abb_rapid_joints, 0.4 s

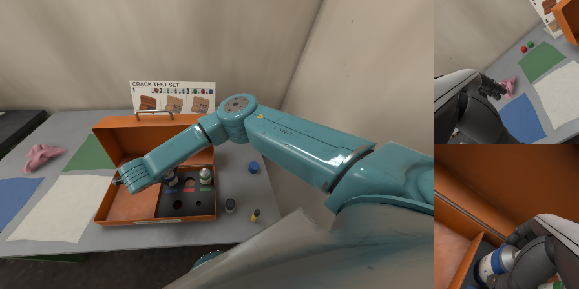R joints 84 -2 -108 87 -129 96 -50, 456 11 900, 0 -1 -100, 82 -57 0, 38, tips 16 19 124, 21 72 125, 4 71 125. L joints 59 85 -21 76 95 -87 -24, 426 583 1193, 0 0 -100, -97 26 0, 96, tips 15 12 123, 21 -106 124, 4 -106 125. Torso joints 354. Base. Head -26 49. Camera 123 -34 1407, 60 -29 -75, -43 -90 0
T_ROB_R: MoveAbsJ [84.4,-1.7,-108.4,87.5,-129.0,96.0,-49.6], vmax, fine, tool0;
T_ROB_R: g_MoveTo 37.8;
T_ROB_R: Set_thumb [15.9,18.8,124.4];
T_ROB_R: Set_index [21.2,71.8,125.3];
T_ROB_R: Set_middle [4.2,71.4,125.2];
T_ROB_L: MoveAbsJ [58.9,84.7,-21.4,76.3,94.6,-87.2,-24.4], vmax, fine, tool0;
T_ROB_L: g_MoveTo 96.0;
T_ROB_L: Set_thumb [15.2,12.0,123.1];
T_ROB_L: Set_index [21.2,-105.7,124.2];
T_ROB_L: Set_middle [4.1,-106.2,125.3];
Set_torso [353.7];
Set_base [0.0,0.0,0.0];
Set_head [-25.8,48.6];

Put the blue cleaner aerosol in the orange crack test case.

T_ROB_R: MoveAbsJ [84.3,-1.8,-108.4,87.0,-128.6,95.8,-50.1], vmax, fine, tool0;
T_ROB_R: g_MoveTo 43.9;
T_ROB_R: Set_thumb [15.8,15.6,124.5];
T_ROB_R: Set_index [21.4,75.5,125.4];
T_ROB_R: Set_middle [4.0,75.4,125.3];
